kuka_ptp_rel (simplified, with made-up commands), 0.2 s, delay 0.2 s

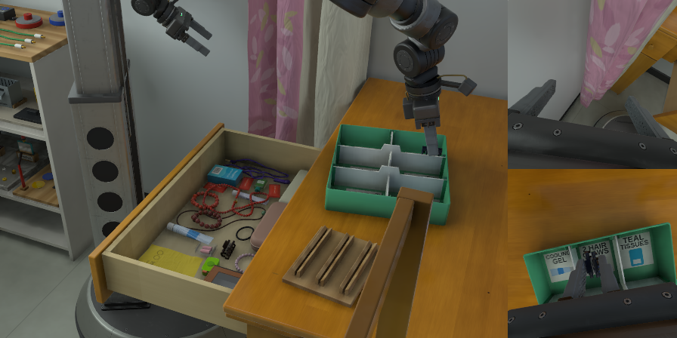R joints 60 28 -95 64 -50 -27 -44, 598 -287 858, 26 -7 -96, -28 -96 0, 20. L joints -58 30 -17 104 23 5 -158, 130 363 839, 77 -4 -64, -6 -100 -2, 110. Torso joints 937. Base. Camera 150 -1378 1526, 6 84 -54, 100 -7 0

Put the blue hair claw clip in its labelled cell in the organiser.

R: PTP_REL {A1 -2.13, A2 -2.46, A3 -0.98, A4 -6.05, A5 3.68, A6 2.12, A7 -2.92}
R: GRIP(17.9)
L: PTP_REL {A1 0.01, A2 0.02, A3 0.02, A4 -0.06, A5 -0.02, A6 0.05, A7 0.06}
